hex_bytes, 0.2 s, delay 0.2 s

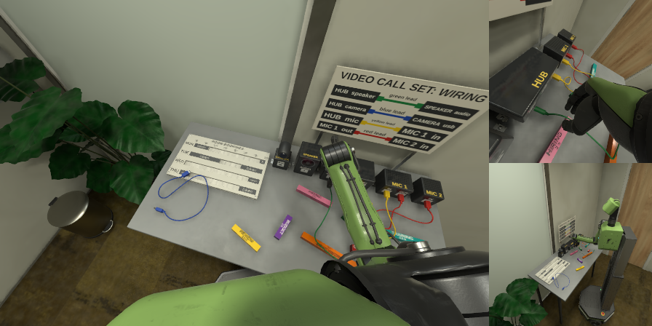R 326 674 326, -14 98 13, 92 18 -36, 20, tips 15 29 124, 23 64 125, 6 64 126, -10 41 66. Base. Head -9 57. Camera 761, 0 84 54, 100 0 0

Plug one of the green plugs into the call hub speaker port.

8B88368FD8307E47EFCFC8007D980D80080D80D80081780D800800800800800800800800
